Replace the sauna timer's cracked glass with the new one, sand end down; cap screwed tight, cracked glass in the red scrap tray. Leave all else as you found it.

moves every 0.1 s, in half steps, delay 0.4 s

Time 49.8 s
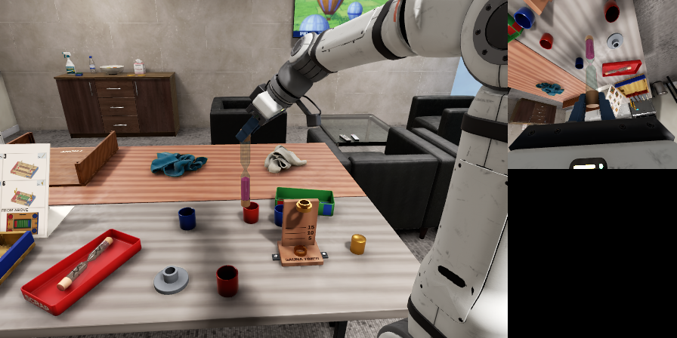C525 R496559424443577530453500412023e560501318

R583514527501536498500
R565524521500530500500
R539526512500518500500
R514524507
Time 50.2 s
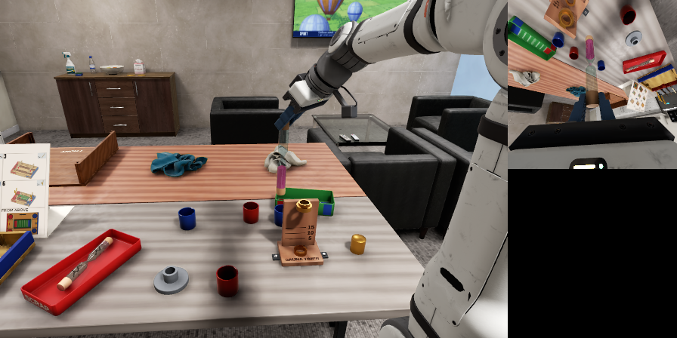C525 R519555431453576544432499427023e561501313

R501516503
R500508500
hold
R500500500
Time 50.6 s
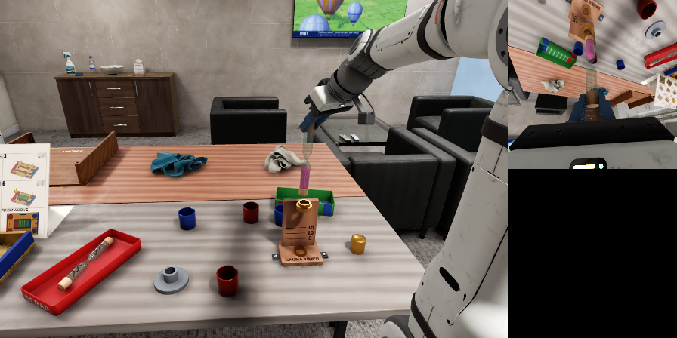C525 R533559435463577553418500443023e560501312

hold
hold
hold
R500506500
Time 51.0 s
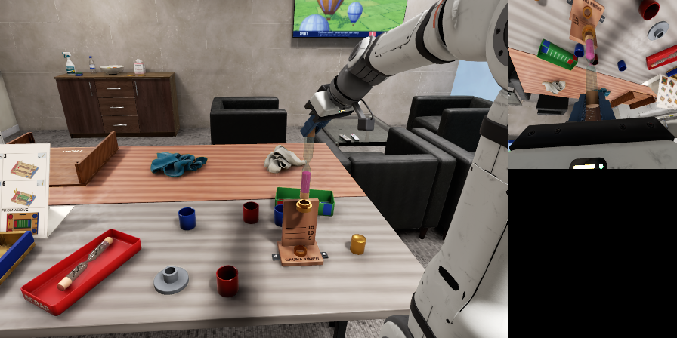C525 R533561435463577553418500443023e560501312

R503514499
R503518499
R502518501
R500522500
R500532500
R500548500
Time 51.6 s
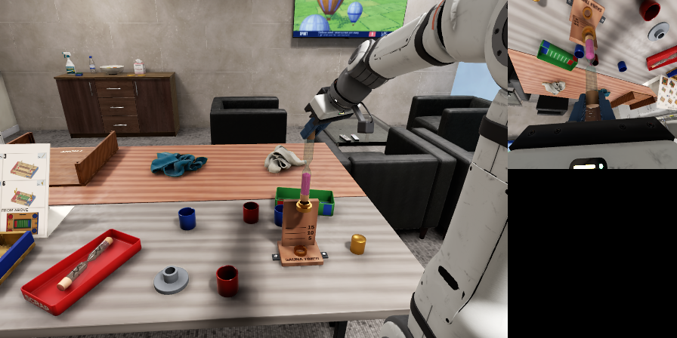C525 R533563435463577553418500443023e560501312

R500566500
R500574500
R500574500
R500574500
